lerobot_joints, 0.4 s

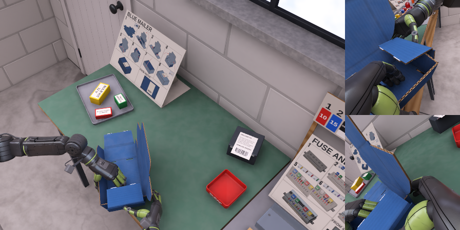R joints 11 21 -10 100 74 -55 32, 488 -79 913, -7 94 -32, 99 4 -11, 93, tips 15 -7 123, 20 98 126, 4 104 125, -12 104 122, -28 103 103. L joints 39 36 -50 101 74 -58 -5, 441 40 866, -18 -28 -94, -59 80 -13, 65, tips 16 -5 124, 21 -85 126, 5 -84 125, -12 -88 121, -27 -83 109. Torso joints 434. Base. Camera 236 -541 2012, 43 47 -77, 74 -67 0
{"right_j1.pos": 11.3, "right_j2.pos": 20.8, "right_j3.pos": -9.5, "right_j4.pos": 100.5, "right_j5.pos": 74.0, "right_j6.pos": -55.1, "right_j7.pos": 32.3, "right_grip.pos": 97, "right_thumb_x.pos": 15.0, "right_thumb_y.pos": -7.0, "right_thumb_z.pos": 123.5, "right_index_x.pos": 20.3, "right_index_y.pos": 97.7, "right_index_z.pos": 126.0, "right_middle_x.pos": 4.3, "right_middle_y.pos": 103.7, "right_middle_z.pos": 125.4, "right_ring_x.pos": -12.4, "right_ring_y.pos": 104.1, "right_ring_z.pos": 121.6, "right_little_x.pos": -28.1, "right_little_y.pos": 102.6, "right_little_z.pos": 103.1, "left_j1.pos": 38.9, "left_j2.pos": 35.6, "left_j3.pos": -50.1, "left_j4.pos": 101.3, "left_j5.pos": 74.0, "left_j6.pos": -57.8, "left_j7.pos": -5.3, "left_grip.pos": 67, "left_thumb_x.pos": 16.3, "left_thumb_y.pos": -5.4, "left_thumb_z.pos": 124.4, "left_index_x.pos": 20.9, "left_index_y.pos": -85.5, "left_index_z.pos": 125.7, "left_middle_x.pos": 4.5, "left_middle_y.pos": -84.4, "left_middle_z.pos": 125.0, "left_ring_x.pos": -12.1, "left_ring_y.pos": -87.6, "left_ring_z.pos": 120.6, "left_little_x.pos": -27.4, "left_little_y.pos": -82.5, "left_little_z.pos": 109.5, "t1.pos": 433.6, "forward.pos": 0.0, "left.pos": 0.0, "turn_left.pos": 0.0}

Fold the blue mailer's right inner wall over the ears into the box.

{"right_j1.pos": 11.4, "right_j2.pos": 20.7, "right_j3.pos": -9.6, "right_j4.pos": 100.4, "right_j5.pos": 73.9, "right_j6.pos": -55.1, "right_j7.pos": 32.3, "right_grip.pos": 95, "right_thumb_x.pos": 14.8, "right_thumb_y.pos": -5.8, "right_thumb_z.pos": 123.7, "right_index_x.pos": 21.3, "right_index_y.pos": 96.2, "right_index_z.pos": 126.0, "right_middle_x.pos": 4.3, "right_middle_y.pos": 103.9, "right_middle_z.pos": 125.3, "right_ring_x.pos": -12.3, "right_ring_y.pos": 103.4, "right_ring_z.pos": 121.5, "right_little_x.pos": -28.0, "right_little_y.pos": 102.8, "right_little_z.pos": 103.0, "left_j1.pos": 39.0, "left_j2.pos": 35.2, "left_j3.pos": -50.7, "left_j4.pos": 99.8, "left_j5.pos": 74.8, "left_j6.pos": -59.1, "left_j7.pos": -5.5, "left_grip.pos": 67, "left_thumb_x.pos": 15.2, "left_thumb_y.pos": -6.1, "left_thumb_z.pos": 123.9, "left_index_x.pos": 20.8, "left_index_y.pos": -84.9, "left_index_z.pos": 125.7, "left_middle_x.pos": 3.6, "left_middle_y.pos": -83.3, "left_middle_z.pos": 125.2, "left_ring_x.pos": -12.7, "left_ring_y.pos": -79.6, "left_ring_z.pos": 121.3, "left_little_x.pos": -27.4, "left_little_y.pos": -82.4, "left_little_z.pos": 109.5, "t1.pos": 433.3, "forward.pos": 0.0, "left.pos": 0.1, "turn_left.pos": 0.0}
